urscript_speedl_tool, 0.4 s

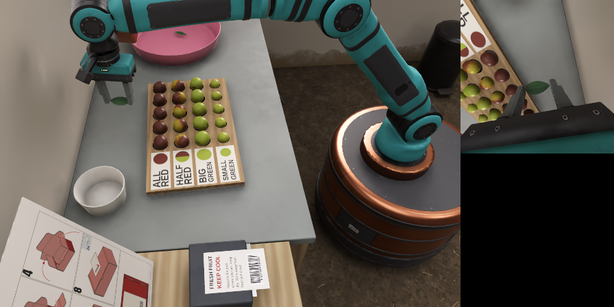R -279 615 696, 0 100 1, -100 0 8, 50. Camera 721, 0 77 64, 100 0 0

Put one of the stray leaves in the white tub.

speedl(in_tool([0.241, -0.012, 0.000, 0.00, 0.00, 0.01]), a=5)
rq_move(142)
